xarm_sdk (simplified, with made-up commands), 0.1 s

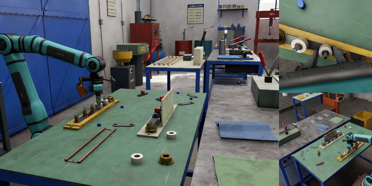R 421 43 36, 0 0 -100, 58 -82 0, 49. Base. Camera 1164 -1110 429, -38 89 -24, 92 39 -2
arm.set_servo_cartesian([421.5, 42.8, 36.5, 180.0, -0.1, 35.2])
arm.set_gripper_position(377)
base.move(0.0, 0.0, 0.0)

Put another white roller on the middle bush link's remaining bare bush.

arm.set_servo_cartesian([423.2, 41.7, 56.5, 180.0, -0.2, 35.2])
base.move(0.0, -0.1, 0.0)
